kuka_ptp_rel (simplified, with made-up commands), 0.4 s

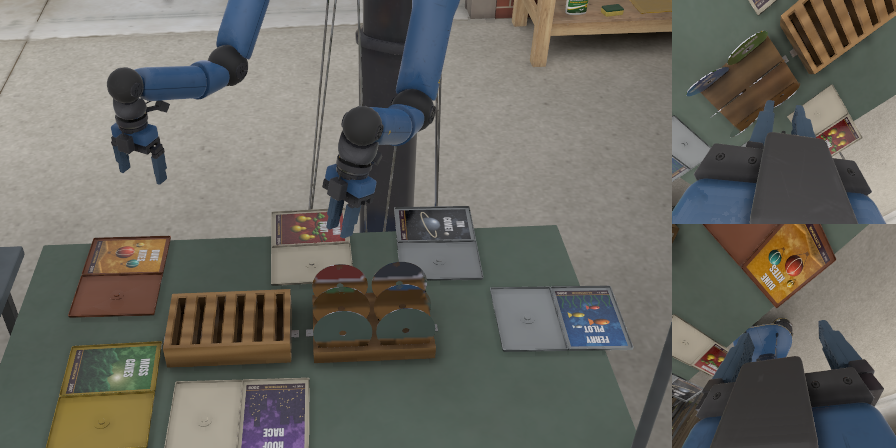R joints 9 28 85 0 -113 -9, 581 -298 207, 0 0 -100, 0 -100 0, 94. L joints 4 23 98 7 -107 -17, 598 221 240, 24 -11 -97, -28 -96 4, 28. Torso joints 762. Base. Camera 1757 843 1303, -68 -37 -63, -46 89 -2

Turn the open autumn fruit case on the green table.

R: PTP_REL {A1 0.03, A2 -0.05, A3 0.11, A4 0.01, A5 -0.04, A6 -0.03}
L: PTP_REL {A1 -0.02, A2 -0.04, A3 0.13, A4 -0.01, A5 -0.07, A6 0.03}
SET_torso({t1 -35.3})
